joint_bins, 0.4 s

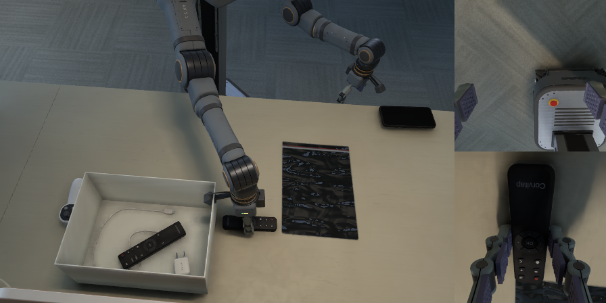R joints 57 23 34 18 -86 113, 658 -431 772, 15 6 -99, -73 68 -7, 37. L joints 17 0 83 0 -102 0, 503 218 659, -4 0 -100, 0 -100 0, 106. Torso joints 613. Camera 908 -734 1704, -41 36 -84, 65 76 1

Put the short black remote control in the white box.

138 129 150 124 96 130 67 128 128 128 128 128 128 255 128
